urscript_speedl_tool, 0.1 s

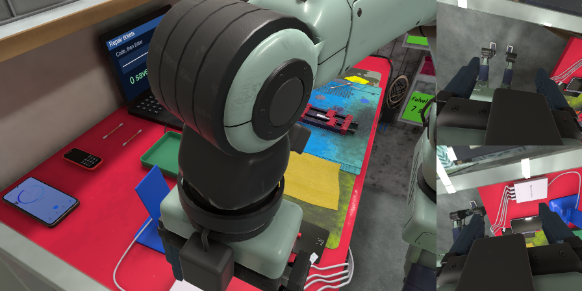R 5 294 140, 0 100 0, -88 0 47, 94. L 340 261 -14, 0 100 0, -88 0 47, 94. Camera 522, -1 64 77, 100 2 0

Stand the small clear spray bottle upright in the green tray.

speedl(in_tool([0.000, 0.000, 0.000, 0.00, 0.00, 0.01]), a=5) # right
rq_move(38) # right
speedl(in_tool([0.001, 0.000, 0.000, 0.00, 0.00, 0.00]), a=5) # left
rq_move(0) # left
